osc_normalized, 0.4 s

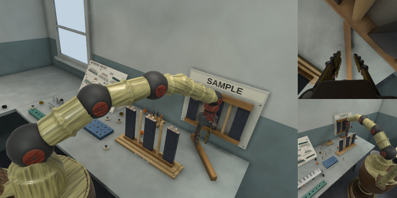R 725 -426 80, -2 2 -100, 54 -84 -3, 46. Base. Camera -230 -486 812, 80 35 -48, 44 -89 9

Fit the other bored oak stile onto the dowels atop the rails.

[0.014, -0.003, -0.043, -0.013, -0.009, 0.010, 0.31, 0.000, 0.000, 0.000]
